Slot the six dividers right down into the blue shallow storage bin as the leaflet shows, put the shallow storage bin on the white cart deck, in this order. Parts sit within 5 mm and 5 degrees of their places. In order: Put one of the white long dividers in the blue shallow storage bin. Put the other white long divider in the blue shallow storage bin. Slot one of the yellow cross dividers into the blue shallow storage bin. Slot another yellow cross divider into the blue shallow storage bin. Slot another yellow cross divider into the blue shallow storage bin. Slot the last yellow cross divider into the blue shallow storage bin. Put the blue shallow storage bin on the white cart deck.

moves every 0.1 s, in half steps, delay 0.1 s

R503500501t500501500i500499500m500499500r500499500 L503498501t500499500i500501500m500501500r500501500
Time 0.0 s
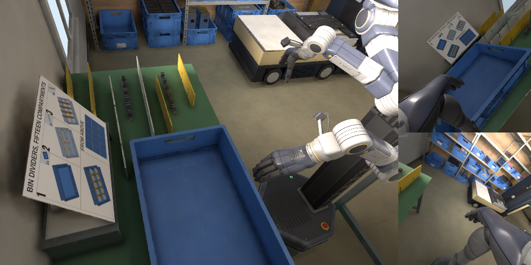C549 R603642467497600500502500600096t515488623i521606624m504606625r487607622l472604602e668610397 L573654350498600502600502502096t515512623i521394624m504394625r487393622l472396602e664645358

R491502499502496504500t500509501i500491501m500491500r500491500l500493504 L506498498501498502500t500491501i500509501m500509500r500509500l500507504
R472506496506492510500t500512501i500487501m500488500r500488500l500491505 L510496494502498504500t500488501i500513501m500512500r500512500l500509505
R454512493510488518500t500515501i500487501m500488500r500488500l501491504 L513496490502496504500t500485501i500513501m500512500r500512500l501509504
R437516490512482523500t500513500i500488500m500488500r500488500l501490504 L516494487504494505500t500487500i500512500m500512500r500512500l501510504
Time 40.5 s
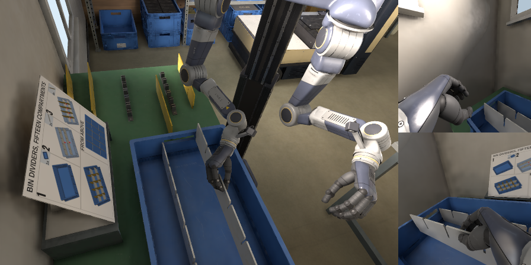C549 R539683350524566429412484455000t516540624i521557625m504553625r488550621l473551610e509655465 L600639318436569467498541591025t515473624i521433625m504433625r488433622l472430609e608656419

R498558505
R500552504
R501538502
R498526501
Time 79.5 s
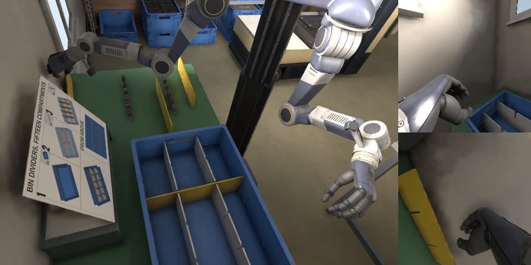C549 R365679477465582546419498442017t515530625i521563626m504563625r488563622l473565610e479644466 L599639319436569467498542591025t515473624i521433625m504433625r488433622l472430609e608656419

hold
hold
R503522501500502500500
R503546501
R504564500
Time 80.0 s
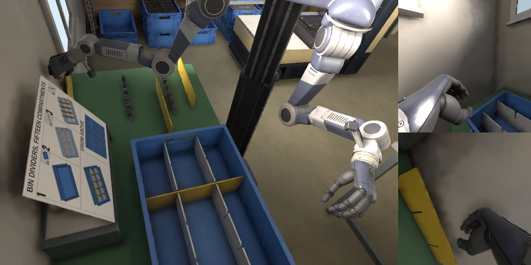C549 R365683477466582546418499442017t515530625i521563626m504563625r488563622l473565610e479644465 L599639319436569467498542591025t515473624i521433625m504433625r488433622l472430609e608656419

R503568501
R503562501
R503548501501500502500
R503540501
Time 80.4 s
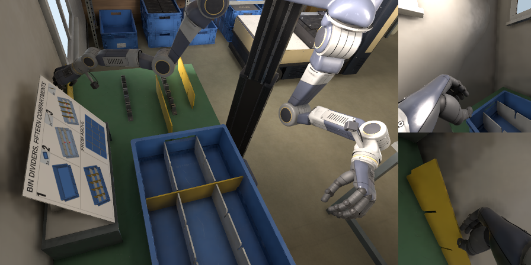C549 R365697477466582546418499442017t515530625i521563626m504563625r488563622l473565610e479645466 L599639319436569467498542591025t515473624i521433625m504433625r488433622l472430609e608656419

R503532501
R503518501
hold
hold
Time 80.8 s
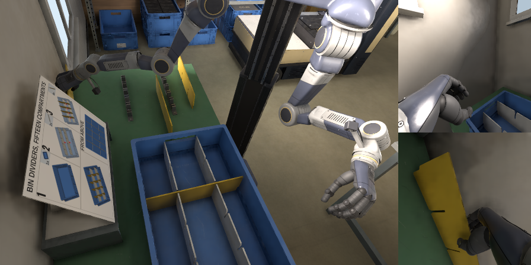C549 R365703477466582547418498442017t515530625i521563626m504563625r488563622l473565610e478644467 L599639319436569467498542591025t515473624i521433625m504433625r488433622l472430609e608656419

hold
Rt500505500i500495500m500496500r500496500l500495500
Rt500506500i500494500r500495500
Rt500506500i500494500m500495500r500495500l500494500
Rt500506500i500494500m500495500r500495500l500494500
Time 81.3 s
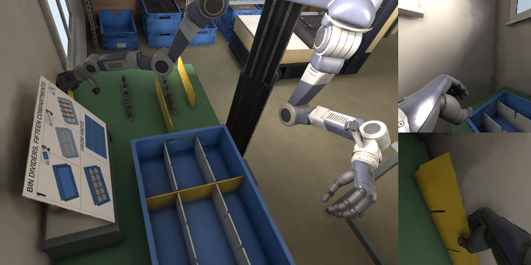C549 R365703477466582546418498442008t515535625i521558626m504559625r488559622l473560610e478644467 L599639319436569467498542591025t515473624i521433625m504433625r488433622l472430609e608656419

Rt500505500i500494500m500495500r500495500l500494500
Rt500501499i500498499m500495500r500495500l500495500
Rt500502499i500497499m500498500r500495500l500496500
Rt501510497i500494498m500500499r500494500l500496500
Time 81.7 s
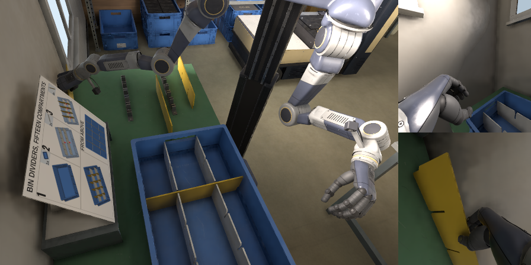C549 R365703477466582546418498442003t515537625i521556626m504553625r488553622l472554610e478644467 L599639319436569467498542591025t515473624i521433625m504433625r488433622l472430609e608656419

Rt501515496i500491498m500499499
Rt502518494i499489496m500498498
Rt501517494m500497498r500496498
Rt501516494
Rm500498499
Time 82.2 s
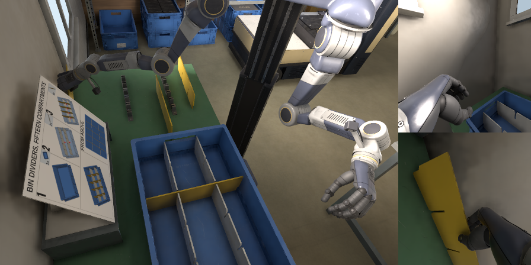C549 R365703477466582547418498442000t515539625i521555626m504553624r487549622l472550610e478644467 L599639319436569467498542591025t515473624i521433625m504433625r488433622l472430609e608656419

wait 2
R501474502
R501450502
R502426499
R503412501
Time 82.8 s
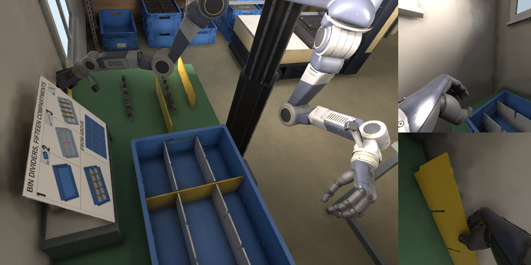C549 R365698477466582546418498442000t515539625i521555626m504553624r487549622l472550610e479645466 L599639319436570467498542591025t515473624i521433625m504433625r488433622l472430609e608656419

R503402501
R503402501
R506402498
R512404493500498500500
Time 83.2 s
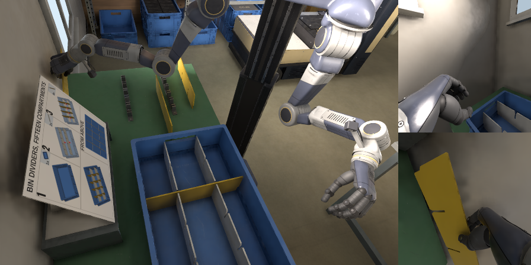C549 R365678477465582546418498442000t515539625i521555626m504553624r487549622l472550610e479645466 L599639319436569467498542591025t515473624i521433625m504433625r488433622l472430609e608656419

R532414482500490500500
R553426471502484499500
R572452459502480499500
R586476451500476500500
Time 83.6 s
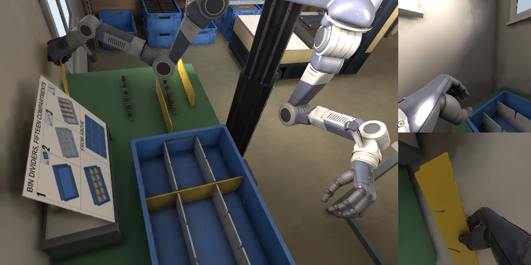C549 R372659473462581544422498437000t515539625i521555626m504553624r487549622l472550610e481645465 L599639319436570467498542591025t515473624i521433625m504433625r488433622l472430609e608656419

R592494446500474500500
R592500446500474500500t500516495i499488496m500499500
R592504444502474499500
R590504447502474499500
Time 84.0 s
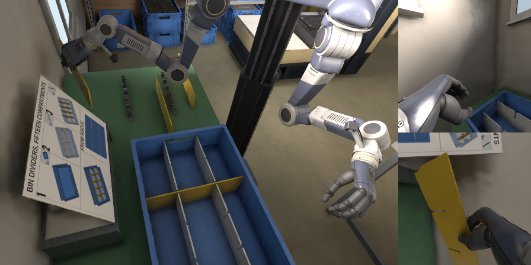C549 R390656461454581537436498423000t515539625i521555626m504553624r487549622l472550610e495652466 L599639319436569467498541591025t515473624i521433625m504433625r488433622l472430609e608656419

R590504447500474500500
R590504447500474500500
R590504447500474500500
R592504444500474500500
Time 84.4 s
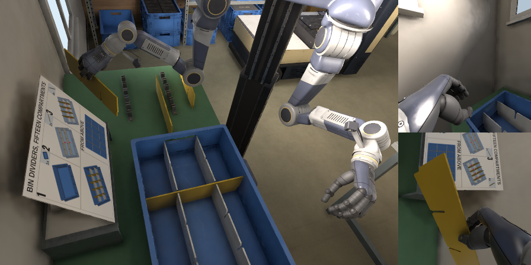C549 R410657449447580528452499412000t515539625i520555627m504553625r487549622l472550610e510655469 L599639319436569467498541591025t515473624i521433625m504433625r488433622l472430609e608656419

R590504447500474500500
R590504447502472499500
R589502448502472499500
R589502448500474500500
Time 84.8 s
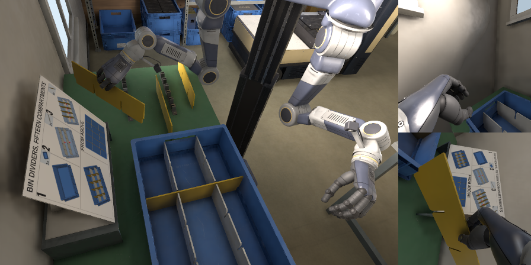C549 R429658436442580517471499404000t515539625i520555627m504553625r487549622l472550610e525655474 L599639319436569467498541591025t515473624i521433625m504433625r488433622l472430609e608656419

R589502448500474500500t499516494r501496498
R589502448500474500500
R587502448500474500500
R587502448500474500500
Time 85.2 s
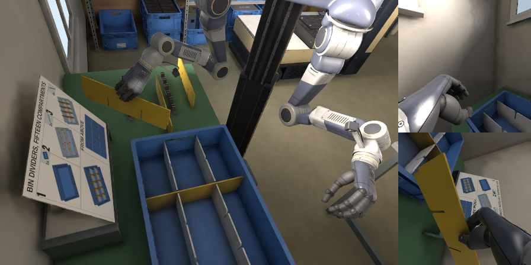C549 R449658423439579506491500400000t515539625i520555627m504553625r487549622l472550610e536653482 L599639319436569467498541591025t515473624i521433625m504433625r488433622l472430609e608656419

R587502448501474502500
R589502448500474500500
R587502448500474500500
R587502448500474500500e500494520
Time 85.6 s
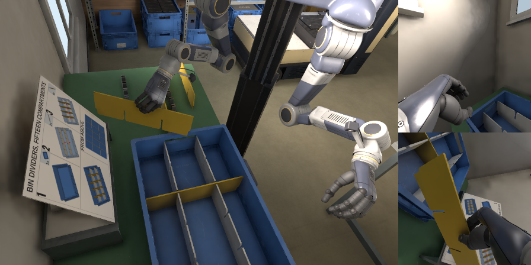C549 R468659411439579494511501401000t515539625i520555627m504553625r487549622l472550610e541650490 L599639319436569467498541591025t515473624i521433625m504433625r488433622l472430609e608656419

R587502448500472500500
R587502448500472500500
R587500448500474500500
R586502451500474500500
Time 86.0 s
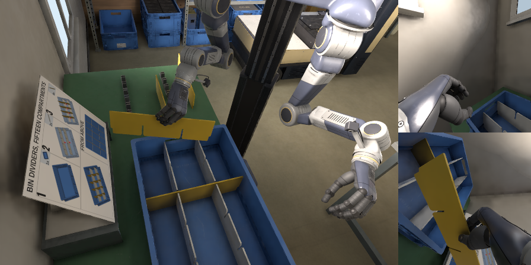C549 R488659398441579482531501405000t515539625i520555627m504553625r487549622l472550610e538650494 L599639319436569467498541591025t515473624i521433625m504433625r488433622l472430609e608656419

R580502453501476502500
R571500457500478500500
R554500469500482500500
R539500479500488500500
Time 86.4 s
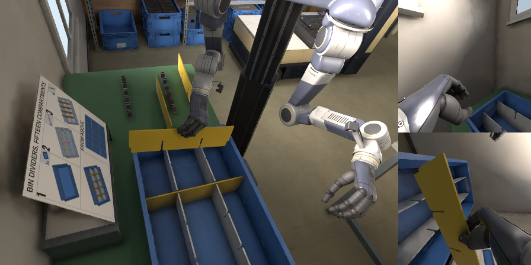C549 R505660387444578472547502412000t515539625i520555627m504553625r487549622l472550610e530652490 L599639319436569467498541591025t515473624i521433625m504433625r488433622l472430609e608656419

R520498490499494498500
hold
hold
hold
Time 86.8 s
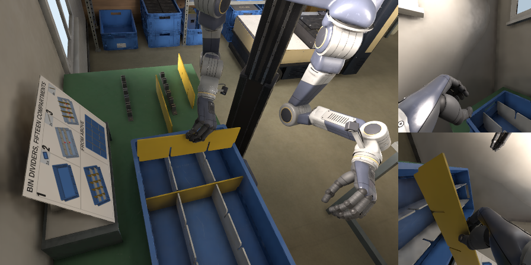C549 R511660384446578469552502415000t515539625i520555627m504553625r487549622l472550610e527653488 L599639319436569467498541591025t515473624i521433625m504433625r488433622l472430609e608656419

hold
hold
R498500505
hold
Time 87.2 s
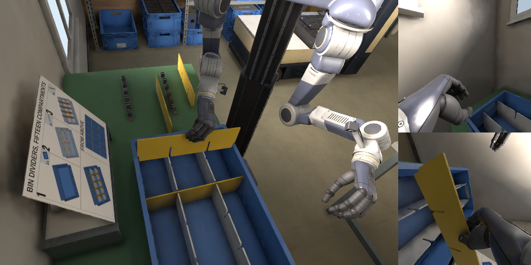C549 R511660384446579469552502415000t515539625i520555627m504553625r487549622l472550610e527653488 L599639319436569467498541591025t515473624i521433625m504433625r488433622l472430609e608656419

hold
hold
R501510502505502502500
R503520501508502503500
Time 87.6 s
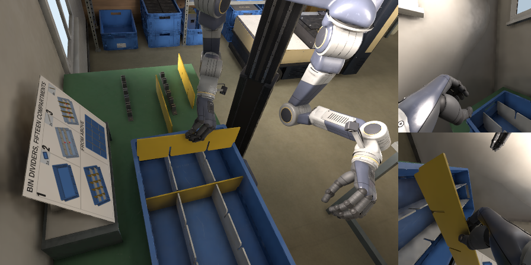C549 R510660384446579469552502415000t515539625i520555627m504553625r487549622l472550610e528653488 L599639319436569467498541591025t515473624i521433625m504433625r488433622l472430609e608656419

R504526500507502501500t499516494i500487495m501500500
R503528501507502501500
R503528503
R502528504
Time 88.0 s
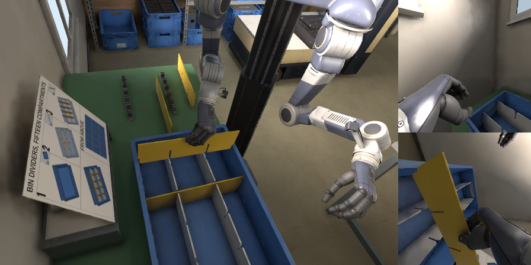C549 R511666384445579475551508414001t515539625i521555626m505554625r487549622l472550610e527654487 L599639319436569467498541591025t515473624i521433625m504433625r488433622l472430609e608656419

R499530503
R499530503
R504534505i498489496m499498499r501495498
R509538505e522492517
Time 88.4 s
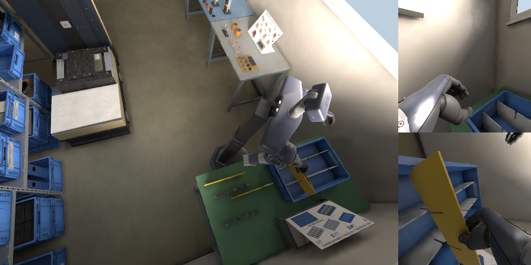C567 R728830312526579445584509553001t515538625i522554626m505554625r487549622l472550610e621810328 L791796403535569437409541496025t515473624i521433625m504433625r488433622l472430609e690813409

R496536506
R496528501
R498524501505498502500
R499522498510498503500
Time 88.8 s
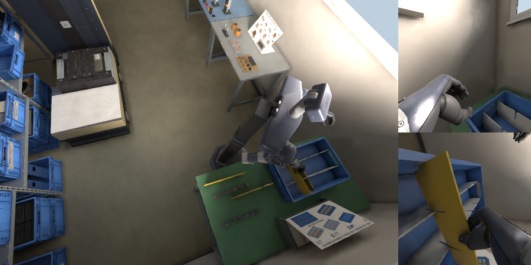C567 R728838313526579445585509553000t514538625i520555626m504553625r487548622l472550610e619809331 L791796402534569437409541496025t515473624i521433625m504433625r488433622l472430609e690813409

R500518496511500502500
R500516494510500503500
hold
Ri500488495r501497498
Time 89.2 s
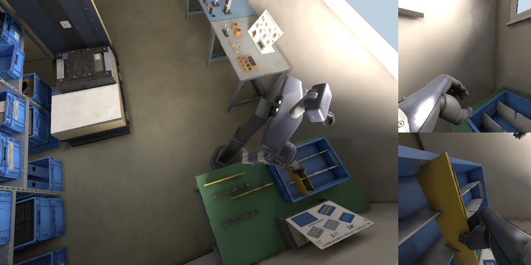C567 R728843312525584451584507554000t514538625i520555626m504553625r487548622l472550610e620809331 L791796403535569437409541496025t515473624i521433625m504433625r488433622l472430609e690813409

hold
R497498499
R497500499
R498504501496502501500
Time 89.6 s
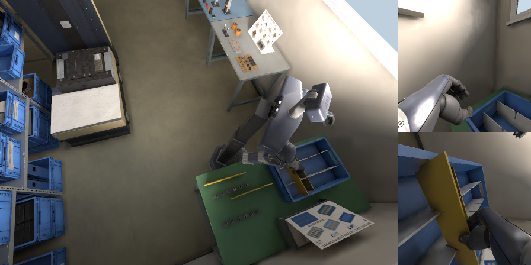C567 R728843312525584451584507554000t514538625i520555626m504553624r487548621l472550610e620809330 L791796403534569437409541496025t515473624i521433625m504433625r488433622l472430609e690813409

R500510504493502505500
R499510503493502503500
R498508501
R496510501500500500500
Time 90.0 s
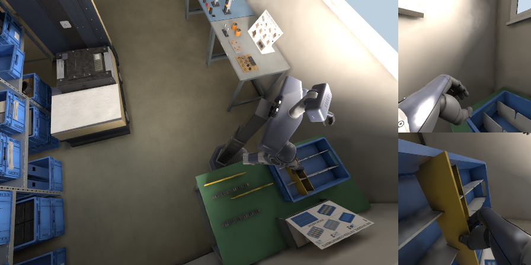C567 R728845312522582447585511552000t514538625i520555626m504553624r487548621l472550610e621809330 L791796402534569437409541496025t515473624i521433625m504433625r488433622l472430609e690813409

R496510501
R497508499
R497508499
R498510501
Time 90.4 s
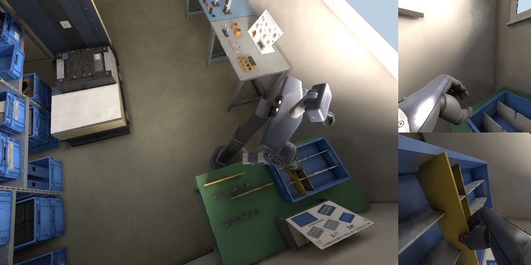C567 R728847312522582448585511552000t514538625i520555626m504553624r487548621l472550610e620809330 L791796403534569437409541496025t515473624i521433625m504433625r488433622l472430609e690813409

R498510501
R497510499
R497508499
R498508501
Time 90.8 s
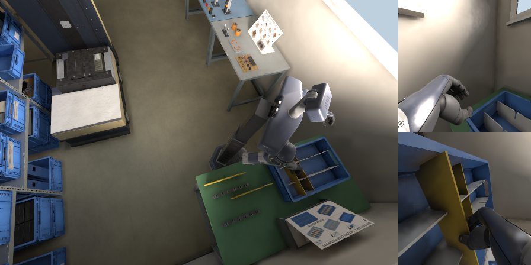C567 R728850312522582448585511552000t514538625i520555626m504553624r487548621l472550610e620809330 L791796403534569437409541496025t515473624i521433625m504433625r488433622l472430609e690813409

R498510501
R497510499
R497508499
R498508501
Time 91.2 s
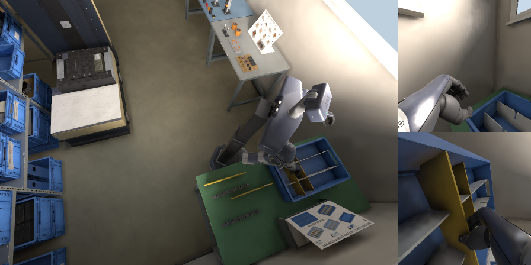C567 R728852312522582448585511552000t514538625i520555626m504553624r487548621l472550610e620809330 L791796403534569437409541496025t515473624i521433625m504433625r488433622l472430609e690813409

R498510501
R497510499
R497508499
R498508501
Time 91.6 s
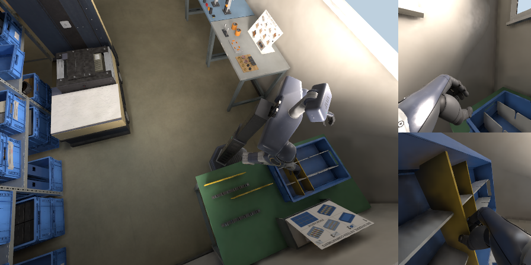C567 R728854312522582448585511552000t514538625i520555626m504553624r487548621l472550610e620809330 L791796402534569437409541496025t515473624i521433625m504433625r488433622l472430609e690813409

R498510501
R497510499
R497508499
R498508501
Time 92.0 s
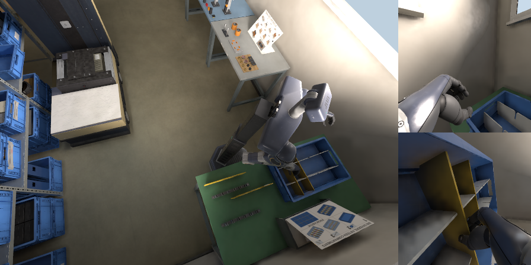C567 R728857312522582448585511552000t514538625i520555626m504553624r487548621l472550610e620809331 L791796402534569437409541496025t515473624i521433625m504433625r488433622l472430609e690813409

R498510501
R497510499
R497508499
R498506501
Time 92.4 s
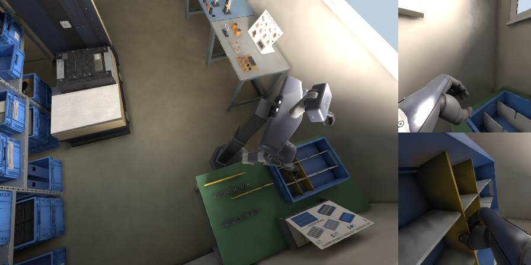C567 R728859312522582448585511552000t514539625i520555626m504553624r487548621l472550610e620809331 L791796402534569437409541496025t515473624i521433625m504433625r488433622l472430609e690813409

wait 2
Rt499512496i500492497r501498499
Rt500503499i500498499m500499500r500499500
R497500499t500499500i500501500m500501500r500501500l500501500
Rt500498500i500502500m500503500r500503500l500503500
Rt500497500i500503500m500504500r500504500l500504500
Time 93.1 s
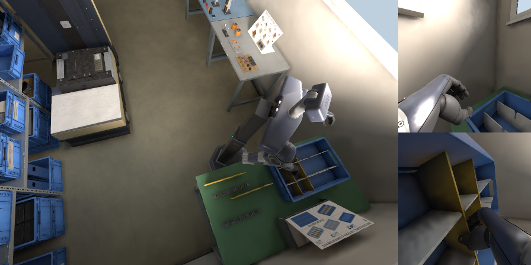C567 R728859312522582448585511552002t514537625i521556626m504553625r487549622l472550610e620809330 L791796402534569437409541496025t515473624i521433625m504433625r488433622l472430609e690813409

Rt500495499i500505499m500506500r500507500l500507500
Rt500492499i500508499m500508500r500514501l500515500
Rt500495500i500506500m500506501r500511500l499510500
Rt501498500i500503500m500504501r500507500l500506499
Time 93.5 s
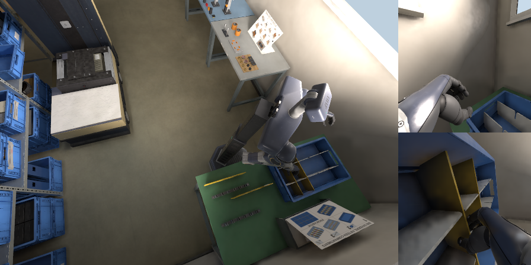C567 R728859312522582448585511552014t514532625i521561625m504560624r487557622l472559610e620809330 L791796402534569437409541496025t515473624i521433625m504433625r488433622l472430609e690813409

Rl500502500
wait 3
R498498501
hold
R497496499
R497492499
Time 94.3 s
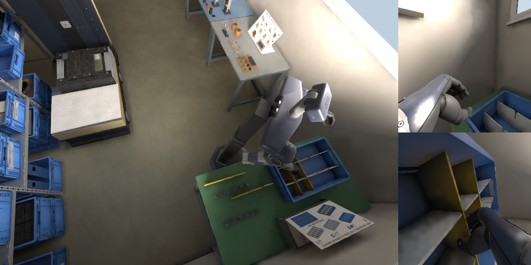C567 R728859312522582448585511552019t515530625i521564625m504564625r487564622l472566610e620809330 L791796402534569437409541496025t515473624i521433625m504433625r488433622l472430609e690813409

R498476501
R498456501
R497438499
R497428499
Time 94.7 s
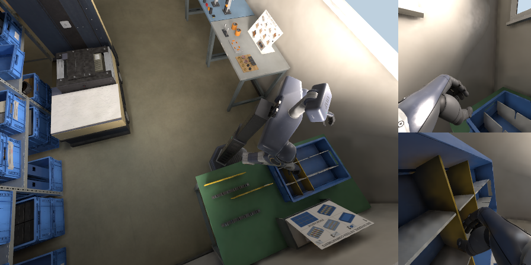C567 R728854312522582448585511552019t515530625i521564625m504564625r487564622l472566610e620809330 L791796402534569437409541496025t515473624i521433625m504433625r488433622l472430609e690813409

R498426501
R498434501
R497450499
R499466498
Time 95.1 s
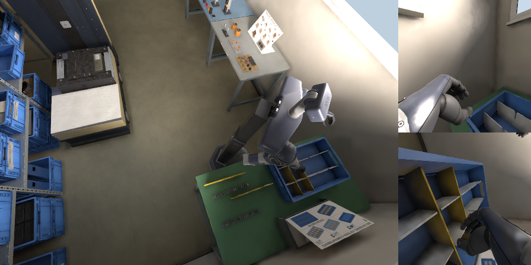C567 R728839312522582448585510552019t515530625i521564625m504564625r487564622l472566610e622810328 L791796403534569437409541496025t515473624i521433625m504433625r488433622l472430609e690813409

R498482501
hold
hold
hold
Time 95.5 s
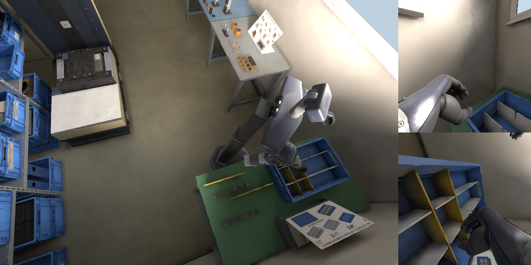C567 R728834312522582448585511552019t515530625i521564625m504564625r487564622l472566610e623811327 L791796402534569437409541496025t515473624i521433625m504433625r488433622l472430609e690813409

B500503498
B500509492
B499516484
B499524476
